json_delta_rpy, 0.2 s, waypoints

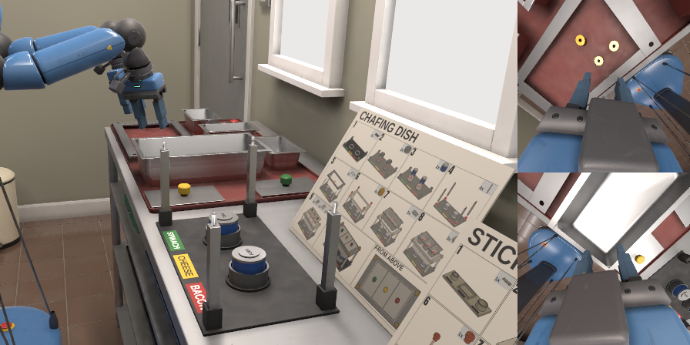R 503 -146 160, 24 12 -96, 79 -61 12, 46. L 503 167 132, 24 -13 -96, -79 -60 -12, 46. Base. Camera 277 -1476 490, 34 88 -32, 94 -35 4

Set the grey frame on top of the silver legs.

{"right": {"position": {"x": -6.0, "y": 51.3, "z": -17.2}, "rotation": {"roll": -1.9, "pitch": 2.7, "yaw": 8.0}}, "left": {"position": {"x": -6.5, "y": 41.7, "z": -12.1}, "rotation": {"roll": 2.7, "pitch": 2.7, "yaw": -7.7}}, "base": {"forward": 0.0, "left": 0.3, "turn_left": 0.0}}
